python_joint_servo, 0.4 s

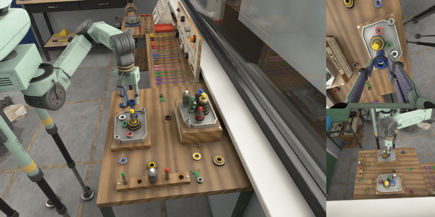R joints -66 108 65 127 60 98 42, 556 -23 162, 0 0 -100, -94 34 0, 35. Torso joints 618. Base. Camera 602 -745 708, 9 76 -65, 99 -15 -3
arm.servo_j([-1.146, 1.882, 1.131, 2.223, 1.050, 1.705, 0.738])
arm.gripper.move(0.035)
torso.move(0.618)
base.move(0.000, 0.000, 0.000)

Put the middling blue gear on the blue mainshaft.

arm.servo_j([-1.145, 1.865, 1.162, 2.245, 1.081, 1.684, 0.732])
arm.gripper.move(0.025)
